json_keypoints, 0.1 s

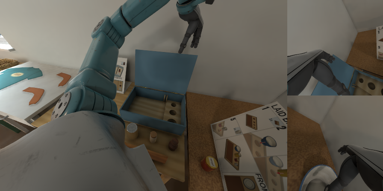R 748 -272 79, 18 8 -98, 98 4 18, 96, tips 15 -30 112, 21 123 113, 4 124 114. L 500 380 441, 0 0 -100, -97 -26 0, 96, tips 15 12 123, 21 -106 124, 4 -106 125. Base. Head 63 42. Camera 127 74 559, 34 66 -67, 89 -46 0
{"right": {"points": [727.1, -281.5, 196.6, 691.1, -274.3, 68.5, 805.2, -269.8, 89.2], "thumb": [15.4, -30.4, 112.0], "index": [21.4, 123.0, 112.6], "middle": [3.8, 124.0, 114.2]}, "left": {"points": [500.0, 379.9, 561.0, 443.8, 364.8, 441.1, 555.9, 394.8, 440.9], "thumb": [15.1, 11.9, 123.1], "index": [21.2, -105.6, 124.3], "middle": [4.1, -106.2, 125.3]}, "base": [0.0, 0.0, 0.000], "head": [1.093, 0.728]}

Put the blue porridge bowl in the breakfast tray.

{"right": {"points": [725.1, -280.6, 203.2, 688.3, -273.6, 75.3, 802.5, -269.1, 95.3], "thumb": [15.6, -30.4, 112.0], "index": [21.3, 123.0, 112.3], "middle": [3.9, 124.2, 114.1]}}
